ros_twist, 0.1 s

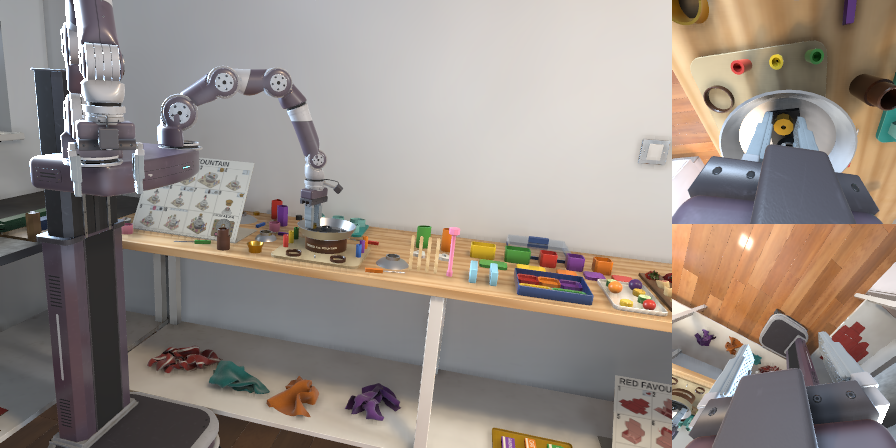R 277 -408 1136, 0 0 -100, -71 -70 0, 94. L 430 411 892, 0 0 -100, 31 95 0, 32. Base. Camera 922 -1208 1337, -24 94 -25, 96 26 6

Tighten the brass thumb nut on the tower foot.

right_twist: {linear: {x: 0.000, y: 0.000, z: 0.000}, angular: {x: 0.00, y: 0.00, z: 0.00}}
right_gripper: {position: 0.094}
left_twist: {linear: {x: 0.000, y: 0.000, z: 0.000}, angular: {x: 0.01, y: -0.02, z: 1.73}}
left_gripper: {position: 0.015}
cmd_vel: {linear: {x: 0.000, y: 0.000}, angular: {z: 0.00}}
